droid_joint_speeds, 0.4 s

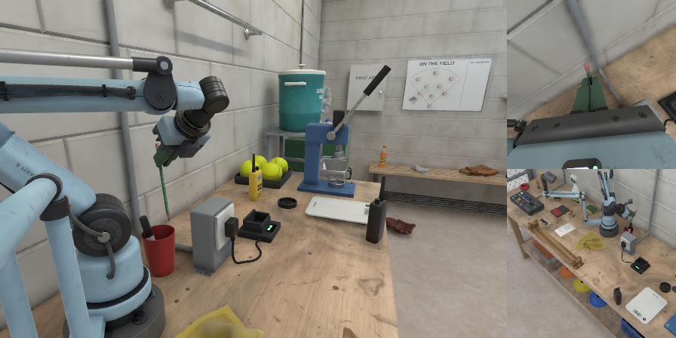R joints -9 -37 91 47 107 85, 113 170 264, -39 66 -65, 90 41 -13, 6. Camera 66 -458 412, 38 88 -28, 92 -39 0

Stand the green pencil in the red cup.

[0.01, -0.03, 0.11, 0.03, 0.01, 0.03, 1.00]
